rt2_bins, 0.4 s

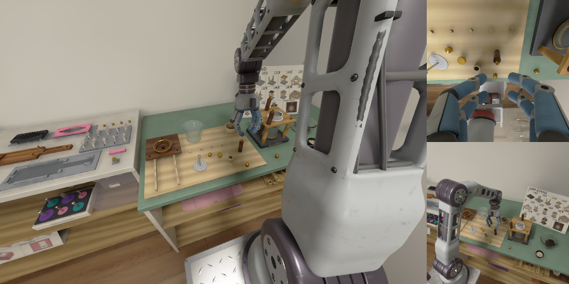R 715 -109 952, -27 0 -96, -1 -100 1, 36, tips 19 -26 146, 18 26 147, -18 25 146, -18 -26 147. Head -18 43. Camera 315 164 1313, 70 -23 -68, -31 -95 0

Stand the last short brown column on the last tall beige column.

0 128 129 113 128 128 128 182 128 128 128 128 128 128 128 128 128 128 128 128 128 128
